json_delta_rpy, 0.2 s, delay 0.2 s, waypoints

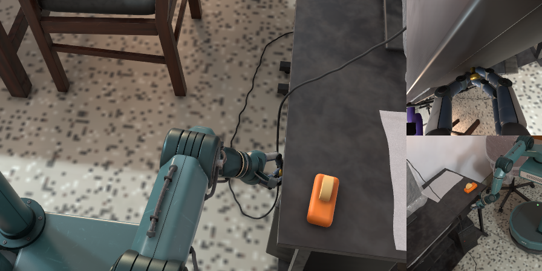R 381 462 38, 70 31 -65, -25 -74 -62, 0, tips 0 -10 122, 10 8 123, -10 1 121. Camera 314 -127 1138, -10 51 -85, 99 14 -3

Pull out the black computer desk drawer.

{"arm": {"position": {"x": -50.1, "y": -0.7, "z": 0.9}, "rotation": {"roll": -0.2, "pitch": -0.7, "yaw": 1.2}, "thumb": {"thumb_x": 0.0, "thumb_y": 26.6, "thumb_z": -17.2}, "index": {"index_x": 0.0, "index_y": -23.7, "index_z": -12.7}, "middle": {"middle_x": 0.0, "middle_y": -13.3, "middle_z": -7.7}}}
